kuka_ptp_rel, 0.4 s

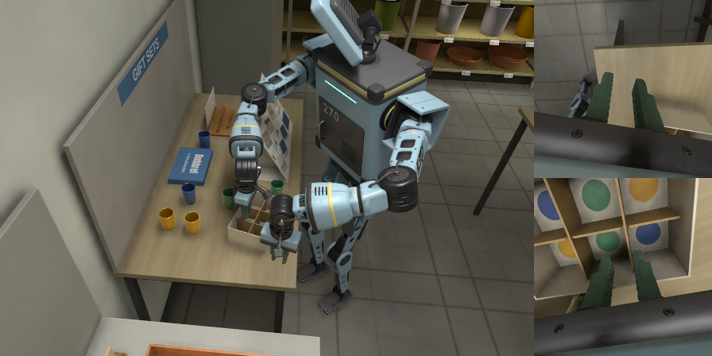R joints 92 -4 -102 57 -90 76 -70, 507 46 105, 1 0 -100, 75 66 0, 24. L joints 105 42 -112 80 98 -73 -105, 533 307 157, 0 0 -100, 63 -78 0, 24. Torso joints 511. Base. Camera 964 920 1162, -39 -63 -67, -86 51 2

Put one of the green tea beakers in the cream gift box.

R: PTP_REL {A1 3.85, A2 13.55, A3 0.35, A4 12.42, A5 0.78, A6 3.00, A7 -14.67}
L: PTP_REL {A1 -0.01, A2 0.14, A3 0.01, A4 0.01, A5 0.01, A6 0.04, A7 -0.13}
